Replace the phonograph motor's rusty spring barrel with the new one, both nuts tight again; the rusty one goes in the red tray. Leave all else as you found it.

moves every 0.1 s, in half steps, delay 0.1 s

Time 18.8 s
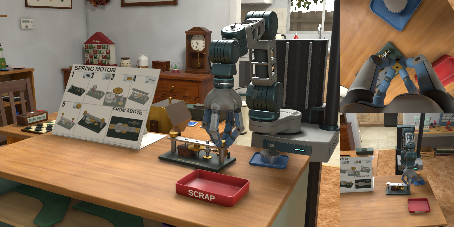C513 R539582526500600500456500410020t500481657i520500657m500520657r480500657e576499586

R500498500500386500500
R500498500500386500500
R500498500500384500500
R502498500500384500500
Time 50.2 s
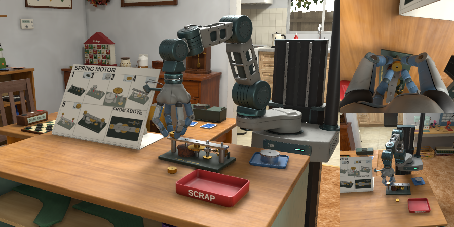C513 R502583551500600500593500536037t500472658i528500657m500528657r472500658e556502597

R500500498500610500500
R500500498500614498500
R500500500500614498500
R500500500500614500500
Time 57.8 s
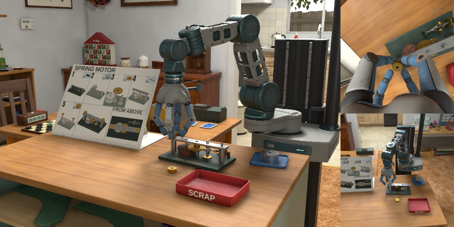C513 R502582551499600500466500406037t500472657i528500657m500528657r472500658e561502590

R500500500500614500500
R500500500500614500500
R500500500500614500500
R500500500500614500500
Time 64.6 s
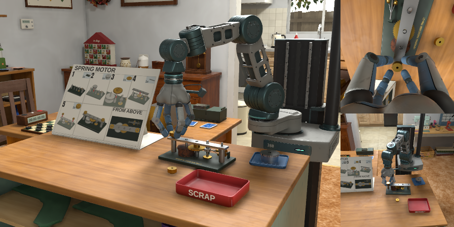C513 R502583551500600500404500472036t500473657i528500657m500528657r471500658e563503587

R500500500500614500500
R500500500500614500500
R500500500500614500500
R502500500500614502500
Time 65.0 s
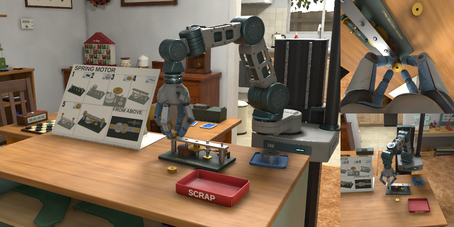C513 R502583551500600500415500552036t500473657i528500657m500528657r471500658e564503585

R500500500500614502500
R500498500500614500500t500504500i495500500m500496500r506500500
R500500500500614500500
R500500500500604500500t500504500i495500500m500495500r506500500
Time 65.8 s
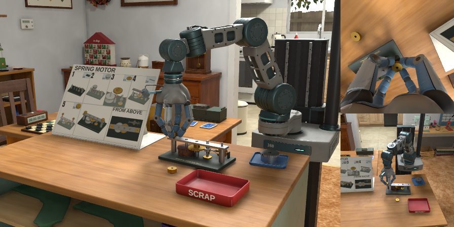C513 R502582551500600500530500595025t500478657i522500658m500522657r479500658e566505582

R500500500500390500500t500505497i491500495m500492496r510500495
R500500500500384500500t500509495i484500491m500486492r517500491
R500500500500384500500t500512494i481500490m500482490r520500489
R500500500500384500500t500511495m500483491
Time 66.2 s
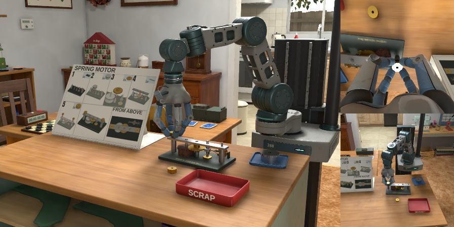C513 R502583551500600500460500592022t500479657i520500657m500520657r480500658e565504583

R500498500500386500500
R500498500500386500500r519500491
R500498500500386500500
R500498500500384500500
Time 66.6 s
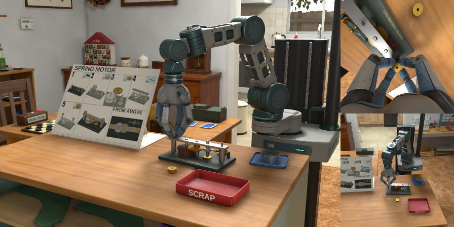C513 R502583551500600500405500532021t500480657i520500657m500520657r480500657e564503585

R500498500500384500500
R500498500500386498500
R500498500500386498500
R500498500500386500500
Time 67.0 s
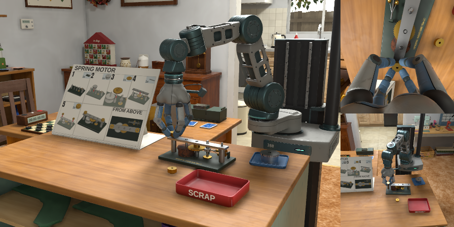C513 R502583551500600500413500451021t500480657i520500657m500520657r480500658e562502588

R500498500500386500500e498498508
R500498500500386500500
R500498500500386500500
R500498500500384500500
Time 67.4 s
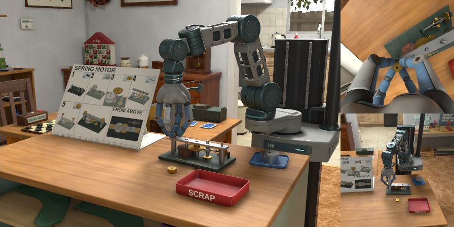C513 R502582551500600500477500403021t500480657i520500657m500520657r480500658e561502590

R500500500500386500500
R500498500500386500500
R500498502500386500500
R500498502500386500500
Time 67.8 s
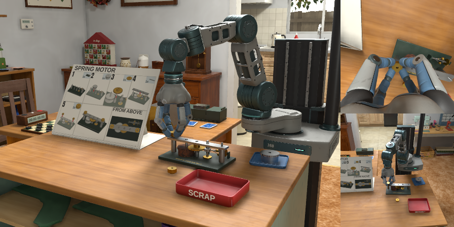C513 R502582551500600500557500418021t500480657i520500657m500520657r480500658e559502593

R500498500500386500500
R500498500500384500500t500508496i486500493m500487494r514500493
R500498500500384500500t500503499i495500498m500496498r505500498
R500498500500394500500t500499500i501500500m500501500r499500500
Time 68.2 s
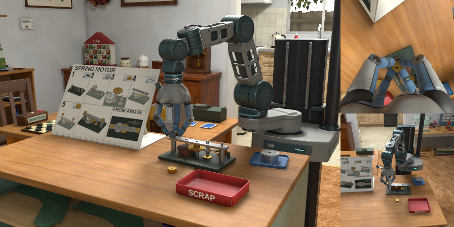C513 R502582551500600500599500487021t500480657i520500657m500520657r480500658e557502595

R500500500500432500500t500497500i503500500m500503500r497500500
Rt500495500i505500500m500505500r495500500
Rt500493500i507500500m500506500r492500499
R500500502500500500500t500496500i505500500r494500499
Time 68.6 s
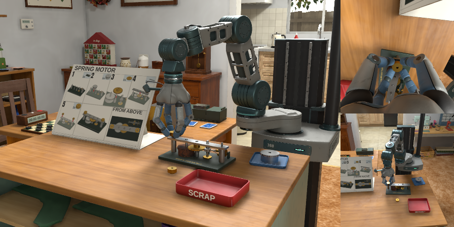C513 R502582551500600500593500538028t500477657i523500657m500523657r477500658e556503597

Rr497500500
Rt500500501
R502500500500524500500
R502500498500566500500
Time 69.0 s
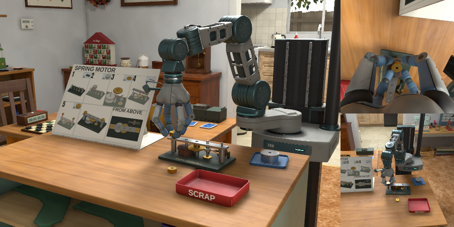C513 R502582551500600500593500538037t500472657i528500658m500528657r471500658e556503597

R500498498500596500500
R500500498500606500500
R500500500500608500500
R500500500500608500500
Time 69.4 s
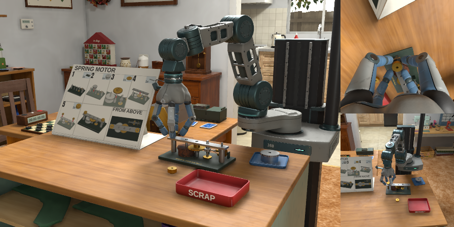C513 R502582551500600500598500479037t500472658i528500658m500528657r471500658e557502595

R500500500500608500500
R500500500500606500500
R500500500500606500500
R500500500500608500500
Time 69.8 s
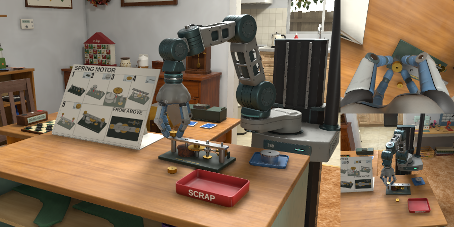C513 R502582551500600500554500416037t500472658i528500658m500528657r471500658e559502593

R500500500500608500500
R500500500500608500500
R500500500500606500500
R500500500500606500500
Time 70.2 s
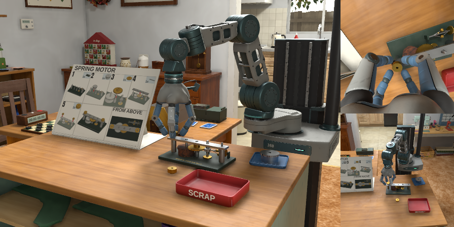C513 R502582551500600500479500402037t500472658i528500658m500528657r471500658e561502590

R500500500500608500500
R500500500500608500500
R500500500500608500500
R500500500500606500500
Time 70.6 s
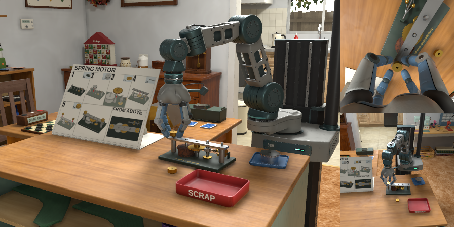C513 R502582551500600500416500446037t500472658i528500658m500528657r471500658e563502588

R500500500500606500500
R500500500500608500500
R500500500500608500500
R500500500500606500500
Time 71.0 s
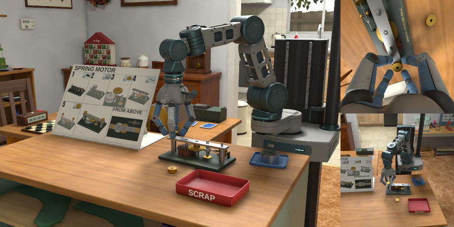C513 R502582551500600501402500521037t500472658i528500658m500528657r471500658e564503585

R500500500500606500500
R500500500500608502500
R500500500500608502500t500506500i495500500m500495500r506500500
R500500500500604500500
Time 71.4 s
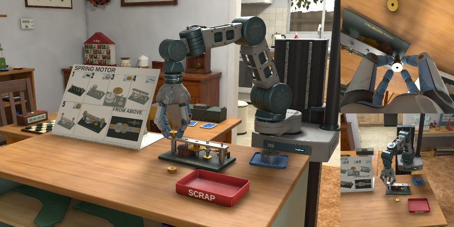C513 R502583551500600501445500584037t500472658i528500658m500528657r471500658e565504583

R500500500500582500500t500506500i495500500r506500500
R500500500500544500500t500506500i495500500m500495500r506500500
Rt500501500i495500500m500495500r506500500
R500500502500498500500t500500499i495500500m500495500r506500500
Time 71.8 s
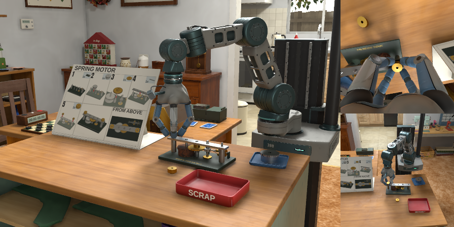C513 R502583551500600500499500600025t500479658i523500658m500523657r478500658e566504582

R500500502500472500500t500507497i494500497m500495497r507500496
R500500500500432500500t500515493i483500491m500484492r518500490
R500500500500402500500t500521489i473500483m500475484r527500482
R500498500500392500500t500521488i471500482m500473483r529500481
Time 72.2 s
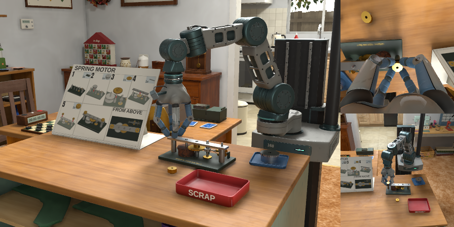C513 R502583551500600500477500597021t500480658i521500658m500520657r480500658e566504582

R500498500500390500500r529500482
R500496500500390500500t500520489
R500496500500390500500
R500496500500390500500
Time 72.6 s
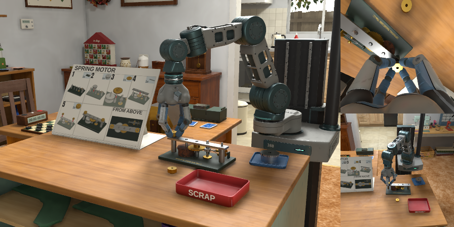C513 R502583551500600501415500552019t500481657i520500657m500520657r481500657e565503584

R500496500500390500500
R500496500500390500500
R500496500500390500500
R500496500500392500500
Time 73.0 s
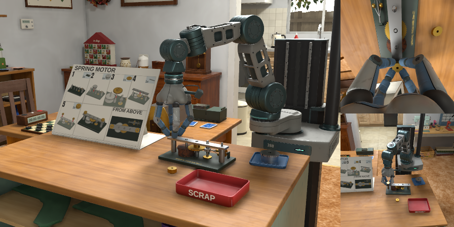C513 R502583551499600500403500475019t500481657i520500657m500520657r481500657e563502587

R500496500500392498500
R500496500500390500500
R500496500500390500500
R500496500500390500500
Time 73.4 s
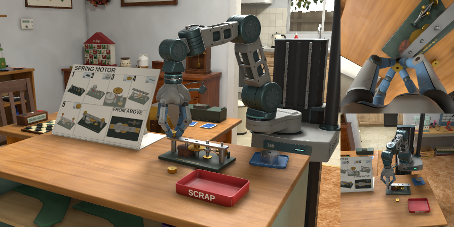C513 R502583551500600500450500414019t500481657i520500657m500520657r481500657e562502589

R500496500500392500500
R502496500500392500500
R502496500500390500500
R502496500500390500500
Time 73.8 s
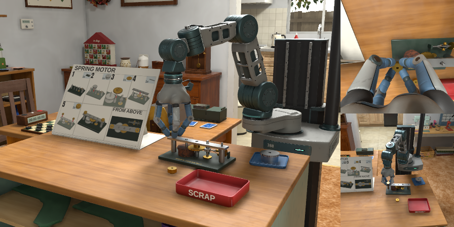C513 R502583551500600500526500404019t500481657i520500657m500520657r481500657e560502592

R502496500500390500500
R500498500500392500500
R500500500500394500500
R500498500500398500500
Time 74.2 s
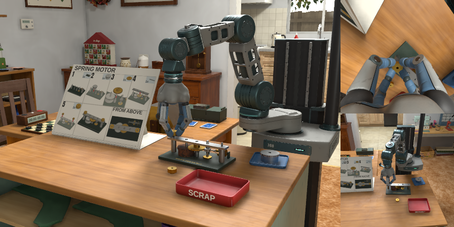C513 R502582551500600500588500452019t500481657i520500657m500520656r481500657e558502594

R502496500500402500500
R500496500500406500500t500519490i472499483r528499482
R500496502500426500500
R500498502500462500500
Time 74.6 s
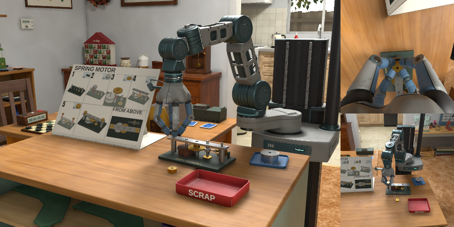C513 R502582551500600500598500522019t500481657i520500657m500520656r481500657e556502597

hold
Ri472499482r528499482
Ri472499482r528499482
R500496500i472499482r528499482
R500482500i472499483r529499482
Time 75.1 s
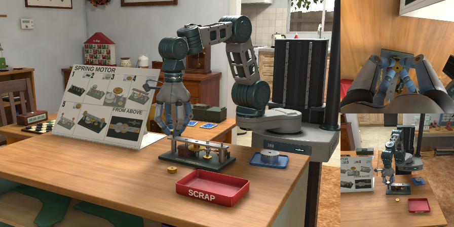C513 R502581551500600500593500538019t500481657i520500657m500520656r481500657e556503597

R500468500i472499483r529499482
R498460500498506500500i472499483r529499482
R490464498500518500500i472499483r529499482
R467480492500542500500i472499483r529499482
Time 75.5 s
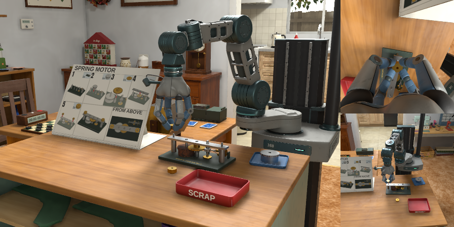C513 R502576551500600500593500536019t500481657i520500657m500520656r481500657e556502598

R446500486500566500500i472498483r529498482
R430520484500586500500i472498483r529498482
R424534483500596500500i472498483r529498482
R428548484500600500500i472498483r529498482
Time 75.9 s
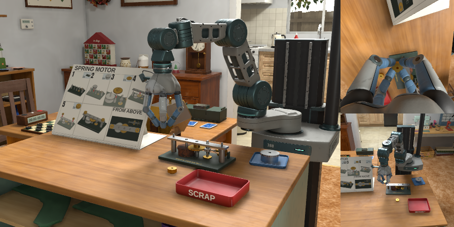C513 R492575549500600500600500493019t500481657i520500657m500520656r481500657e549506592

R436558485500600502500i472498483r529498482
R450566487500598502500i472498483r529498482
R463570490500594502500i472498483r529498482
R477566495500580502500t500519491i472498483r529498482
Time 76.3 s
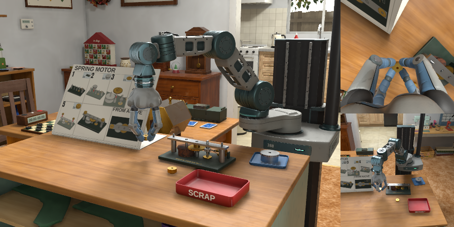C513 R479586546501600500570500429019t500481657i520500657m500520656r481500657e539516584

R488554497500560502500i472498483r529498482
R496536499500536502500i472498482r529498482
R500522500500518500500t500515493i478498488m500480489r522498487
R500510500t500505498i492499497m500493497r508499497
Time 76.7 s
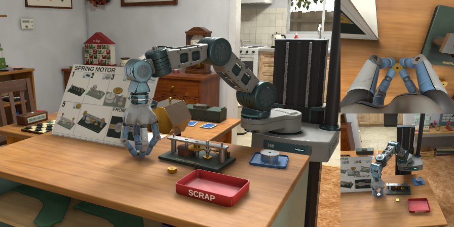C513 R475598545500600500532500405019t500481658i520500657m500519656r481500657e536521582

Rt500499500i501500500m500501500r499500500
Rt500497500i503500500m500503500r497500500
Rt500495500i505500500m500504500r495500500
Rt500493500i505500500m500506500r494500500
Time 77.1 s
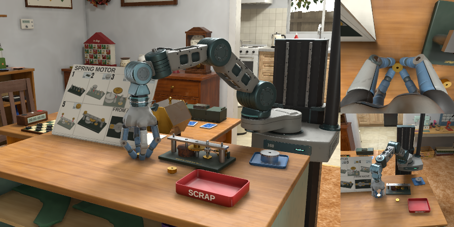C513 R475599545500600500529500404024t500479658i522500658m500522657r479500658e536521581

Rt500493500r493500500
Rt500495500i501500500m500502501r494500500
Rt500497500
Rt500499500i498500500m500499500r501500500
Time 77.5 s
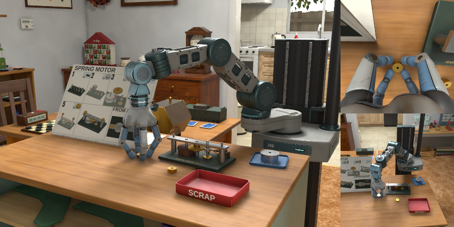C513 R475599545500600500529500404036t500472657i526500657m500527657r473500657e536521581

Rt500507497i491500496m500492496r511500496
Rt500513495i482500492m500483492r520500492
Rt500516493i477500488m500477488r524500488
Rt500496503i507500503m500506503r494500503
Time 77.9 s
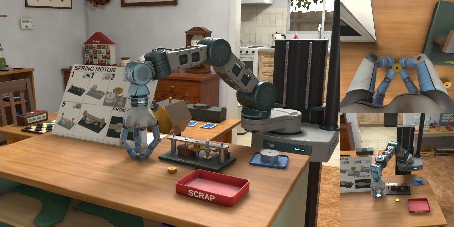C513 R475599545500600500529500404022t500479654i520500655m500520654r480500655e536521582

Rt500493504i509500503m500508504r492500503
R500488500500502500500t500480504i522500503m500522504r479500503
R502470500500506500500t500485501i517500501m500517501r483500501
R511444498500526500500t500491500i510500500m500510500r491500500
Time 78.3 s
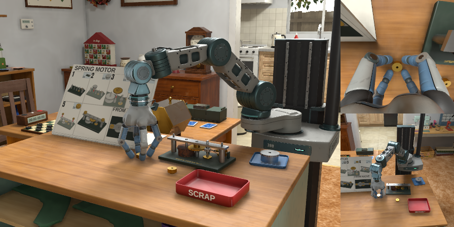C513 R475598545500600500528500404048t500466658i533500658m500533658r467500658e536521582

R526424496500558500500t500499499i502500499m500501499
R549418493500580500500i499500500
R574426490500592500500i499500500
R595438489500596500500
